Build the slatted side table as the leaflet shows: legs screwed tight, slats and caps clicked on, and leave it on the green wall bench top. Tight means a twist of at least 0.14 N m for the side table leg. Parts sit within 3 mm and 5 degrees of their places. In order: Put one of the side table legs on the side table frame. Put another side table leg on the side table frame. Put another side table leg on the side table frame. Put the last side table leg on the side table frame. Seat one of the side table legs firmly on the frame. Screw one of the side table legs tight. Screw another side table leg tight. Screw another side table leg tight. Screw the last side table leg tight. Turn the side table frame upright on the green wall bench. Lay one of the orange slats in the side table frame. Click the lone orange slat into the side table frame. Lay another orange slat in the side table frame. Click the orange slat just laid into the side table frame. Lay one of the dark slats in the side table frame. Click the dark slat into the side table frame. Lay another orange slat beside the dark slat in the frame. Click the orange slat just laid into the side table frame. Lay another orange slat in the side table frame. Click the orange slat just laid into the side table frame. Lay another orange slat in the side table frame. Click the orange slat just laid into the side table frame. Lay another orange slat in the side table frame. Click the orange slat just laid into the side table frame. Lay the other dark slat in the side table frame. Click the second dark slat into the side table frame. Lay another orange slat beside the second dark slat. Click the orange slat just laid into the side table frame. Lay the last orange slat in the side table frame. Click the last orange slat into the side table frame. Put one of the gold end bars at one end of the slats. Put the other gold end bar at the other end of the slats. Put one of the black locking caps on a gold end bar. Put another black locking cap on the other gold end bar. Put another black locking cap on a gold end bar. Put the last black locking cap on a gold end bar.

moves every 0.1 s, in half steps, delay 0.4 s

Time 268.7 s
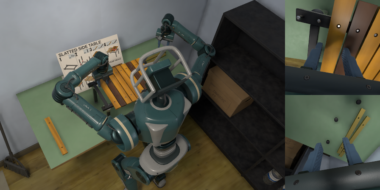C554 R550790555500600500404500527042e610767524 L457800482500600500586500551042e423734417

L501514473e494498483
L500520489
L500522497
L500520500
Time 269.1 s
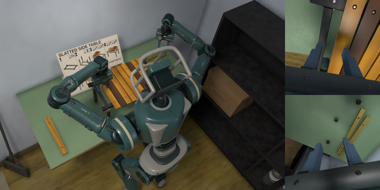C554 R550790555500600500404500527042e610767524 L458799472500600501586500551042e419732409

L500522500
hold
hold
L500500500496500501500
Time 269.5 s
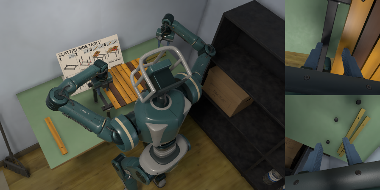C554 R550790555500600500404500527042e610766524 L458801469500600501586499552042e418733407

L496482499
L483466495
L463462484
L426474467
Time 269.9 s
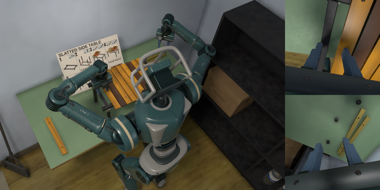C554 R550790555500600500404500527042e610766524 L458801469501600502586498552042e418733406

L393492455
L378514448e473532410
L376532447500498500500e477538414
L380544448e482542424
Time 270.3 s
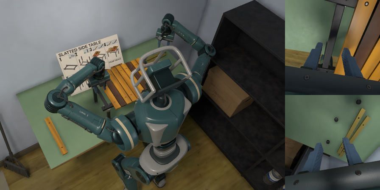C554 R550790555500600500404500527042e610766524 L452795467500600500586500551042e418732403

L379554450499496501500e486544434
L383564451e491544446
L389568454e494542455
L393574455501498501500e495540465
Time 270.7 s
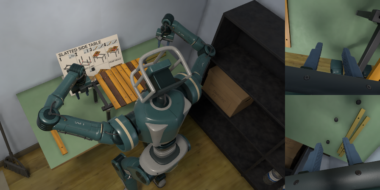C554 R550790555500600500404500527042e610767524 L427799456501600500585499552042e412738385

L396582458501496501500e495538479
L403590462e496534490
L413594466
L435590473
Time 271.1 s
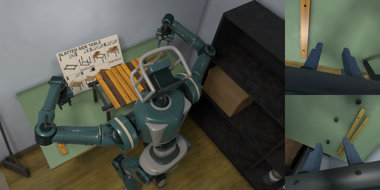C554 R550790555500600500404500527042e610766524 L403812446501600500584500554042e410747373

L454578481
L476558493
L492536500
L499518501
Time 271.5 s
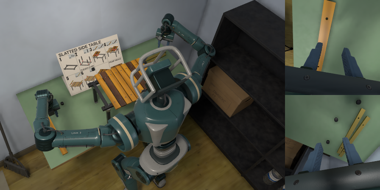C554 R550790555500600500404500527042e610767524 L384831438501600500584500555042e409755370

L500506500
hold
hold
L504518496
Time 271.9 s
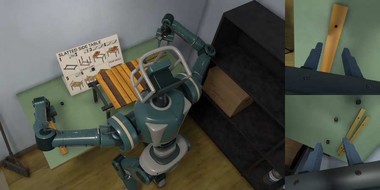C554 R550790555500600500404500527042e610767524 L380842436500600500584500555042e408760372

L508538489
L510550487
L507546493
L503536497
L500526500
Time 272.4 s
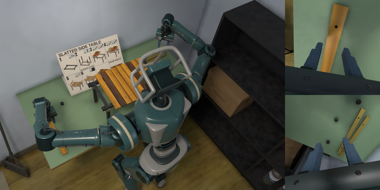C554 R550790555500600500404500527042e610767524 L380843436500600500584500555042e408760372

L500514500
L500506500
L500500500500498500500
hold
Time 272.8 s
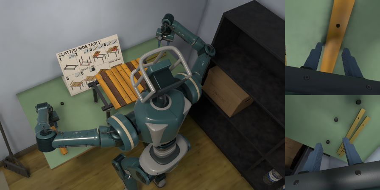C554 R550790555500600500404500527042e610767524 L381853434500600500584500555042e408764373

hold
L499500501500500500460
L500500500500500500460
L500500500500500500460
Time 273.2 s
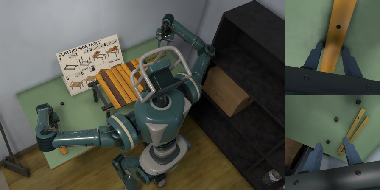C554 R550790555500600500404500527042e610767524 L381855434500600500583500555042e408764373

L500500500500500500467
hold
hold
L500496500
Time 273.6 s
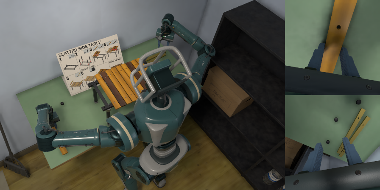C554 R550790555500600500404500527042e610767524 L381855434500600500583500556032e408764373

L501474501
L507446504e503472489
L524414515e504464484
L543394525e505464483
L557386533499502499500e506460491
L566386539
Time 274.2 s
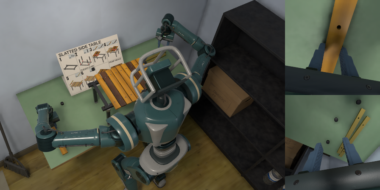C554 R549790555500600500404500527042e610767524 L381853434500600500583500556031e408764373

L573394546499502499500
L579396548500502500500
L583404552500504500500
L586408555
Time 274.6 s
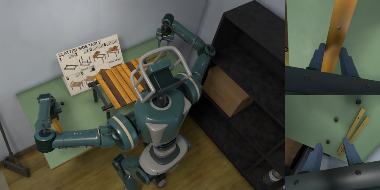C554 R550790555500600500404500527042e610767524 L389832439500600500583500555031e409756369

L590418557499502499500e511448558
L594422561499502499500
L599434565
L603446569500502500500
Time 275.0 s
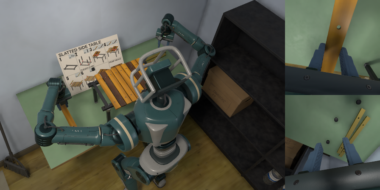C554 R550790555500600500404500527042e610767524 L405811449499600500584500554031e410748374

L606464572
L602484571501502499500e534468589
L584514559
L560536541
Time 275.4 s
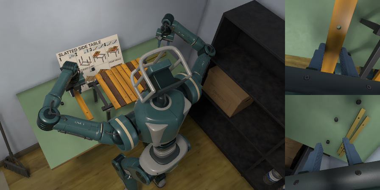C554 R550790555500600500404500527042e610767524 L424794461500600500585500553031e412737388

L531540522
L511530508
L501518501
hold
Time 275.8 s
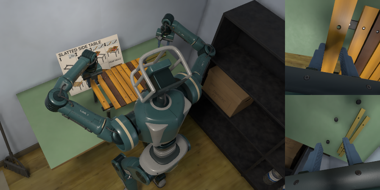C554 R550790555500600500404500527042e610766524 L445791475500600500586501552031e419731406

hold
hold
L500506500499500499500
L500512500
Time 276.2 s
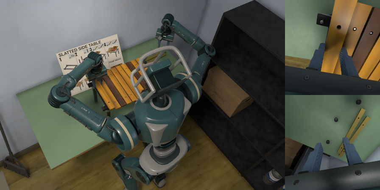C554 R550790555500600500404500527042e610766524 L449797479500600500586500552031e420733411

L500514500
L500512500
L500510500
L500508500
hold
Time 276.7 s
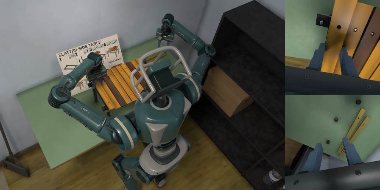C554 R550790555500600500404500527042e610766524 L449799479501600500586500552031e419734411

hold
L500502500499500499511
hold
hold
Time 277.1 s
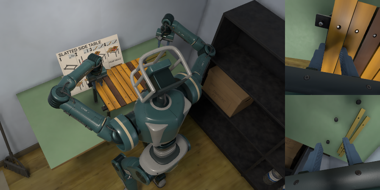C554 R550790555500600500404500527042e610766524 L449801479501600500586500552031e419735411

hold
L500494492
L500484480
L501480462
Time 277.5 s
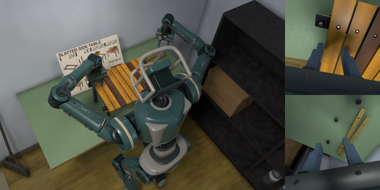C554 R550790555500600500404500527042e610766524 L449801478501600499586499552042e419735411

L502490443
L502500441
L502508455
L502514475
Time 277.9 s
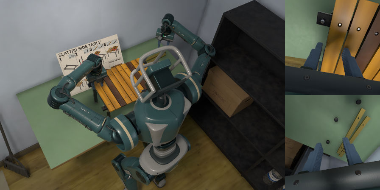C554 R550790555500600500404500527042e610766524 L449800477501600499586499552042e419734409

L501520490
L500522497
L500520500
L499522499
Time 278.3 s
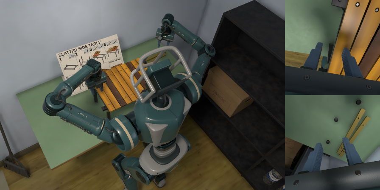C554 R550790555500600500404500527042e610766524 L450799466501600500586499552042e416734400

hold
L500520497
hold
hold
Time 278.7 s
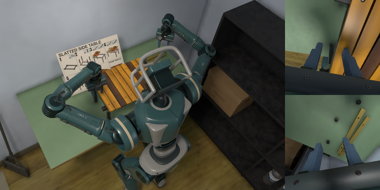C554 R550790555500600500404500527042e610766524 L450801465501600500586499552042e415735399

R485520513500504500491 L499500499e507490507
R468544525500512500500 L497480497
R451574536500524500500 L484462493
R441590543500536500500 L466450486
R434606548500544500500 L430454471
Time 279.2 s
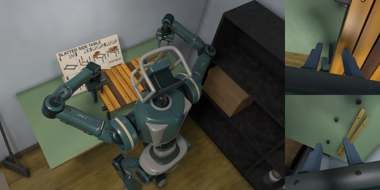C554 R550790555500600500404500527042e610766524 L450801465502600501586498552042e415736399

R437612548500548500500 L399462458499498501500
R441614543501548501500 L382476444
R447612538501546501500 L377490440501496501500e489526414
R461602526501538501500 L376502438501496501500
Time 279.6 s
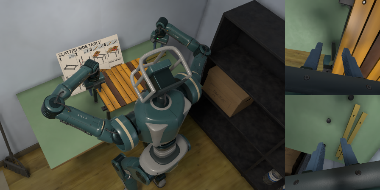C554 R541804562500600500410500543033e603771527 L447795463501600500586499551042e415733396

R473588516501528501500 L376504438500496503500
R487562507501514501500 L379504438
R494538503 L383504442
R499516501 L396502449
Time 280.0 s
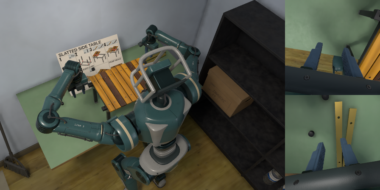C554 R528827571500600499429501570033e590779530 L424789453501600500585499553042e412737379

R500506500 L416502460e503506483
L443500473
L466498484
L484500493
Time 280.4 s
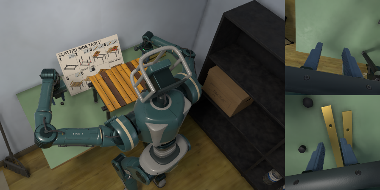C554 R525840574500600500438500579033e585784530 L399790440500600500584500554042e412744367

hold
L499500501
hold
R501502501
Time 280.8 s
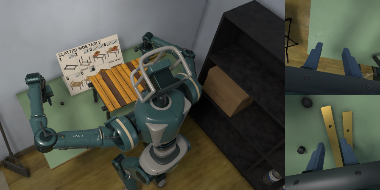C554 R525841574500600500438500579033e585785529 L386790433500600500584500554042e412745364

R506514503500502500500
R509528503
R510536504
R509538506
R506538503
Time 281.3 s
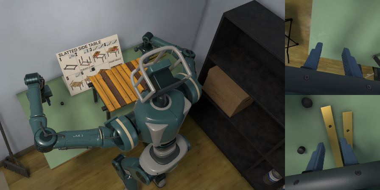C554 R525841574500600500438500579033e585785529 L385790433500600500584500554042e412745364

R504534501
R501524501
R500518500
hold
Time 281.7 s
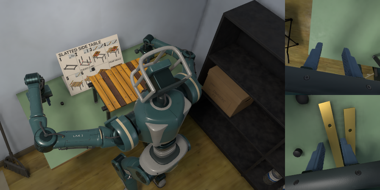C554 R527848575500600500439500579033e586787529 L385790433500600500584500554042e412745364

hold
R500500500
hold
R500500500500500500467
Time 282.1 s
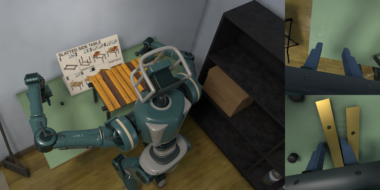C554 R527854575500600500439500579033e585789528 L385790433500600500584500554042e412745364

hold
hold
hold
R500496500
R500476500
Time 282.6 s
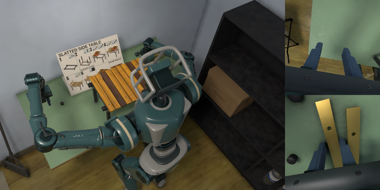C554 R527854575500600500439500579023e585789528 L385790433500600500584500554042e412745364

R497448500
R490412496
R480386486
R467376476
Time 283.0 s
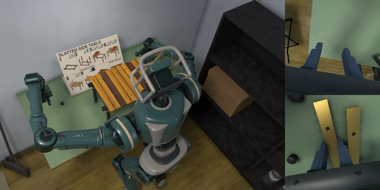C554 R527853575500600500439500579021e585789528 L385790433500600500584500554042e412745364

R457380467
R443386456
R436394449
R428406439500502500500e452452509
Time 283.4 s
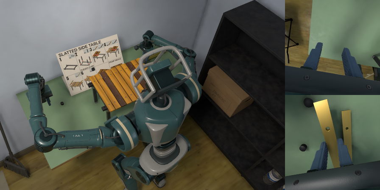C554 R524834573499600500439500579021e586783530 L385790433500600500584500554042e412745364

R424412432500506500500e451432508
R424424426499524499500e446424504 Le500500500
R421432421499542499500e442426497
R417442414500554500500e436436491
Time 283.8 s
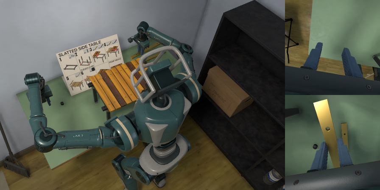C554 R512811563499600500439500579021e580776532 L385790433500600500584500554042e412745364

R417450411500560500500e430444486
R415458407499564501500e426456481
R414464402499568501500
R415474398500570500500
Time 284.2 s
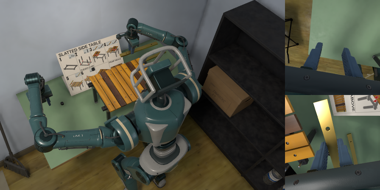C554 R496796547500600500457500590021e568761533 L385790433500600500584500554042e412745364

R418480398500570500500
R418488395501572501500
R421494392500572503500
R423504392499568501500
